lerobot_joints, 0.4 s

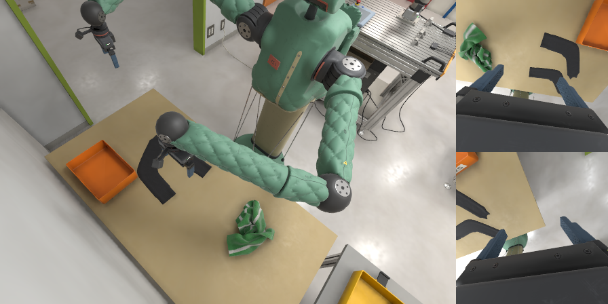R joints -11 106 5 106 103 -79 27, 627 -654 1136, 0 1 -100, -17 -99 -1, 110. L joints 89 27 -77 95 -90 102 -112, 797 11 1187, 0 0 -100, 0 -100 0, 110. Torso joints 749. Base. Camera 1015 335 1924, -44 -27 -86, -66 74 10
{"right_j1.pos": -11.0, "right_j2.pos": 105.5, "right_j3.pos": 4.6, "right_j4.pos": 106.4, "right_j5.pos": 103.1, "right_j6.pos": -78.9, "right_j7.pos": 27.0, "right_grip.pos": 100, "left_j1.pos": 88.7, "left_j2.pos": 26.8, "left_j3.pos": -77.1, "left_j4.pos": 95.1, "left_j5.pos": -90.4, "left_j6.pos": 102.1, "left_j7.pos": -111.9, "left_grip.pos": 100, "t1.pos": 748.7, "forward.pos": 0.0, "left.pos": 0.0, "turn_left.pos": 0.0}

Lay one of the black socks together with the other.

{"right_j1.pos": -3.2, "right_j2.pos": 103.5, "right_j3.pos": -4.4, "right_j4.pos": 107.3, "right_j5.pos": 101.7, "right_j6.pos": -78.1, "right_j7.pos": 33.3, "right_grip.pos": 100, "left_j1.pos": 88.7, "left_j2.pos": 26.8, "left_j3.pos": -77.2, "left_j4.pos": 95.1, "left_j5.pos": -90.5, "left_j6.pos": 102.1, "left_j7.pos": -111.9, "left_grip.pos": 100, "t1.pos": 749.8, "forward.pos": 0.0, "left.pos": 0.0, "turn_left.pos": 0.0}
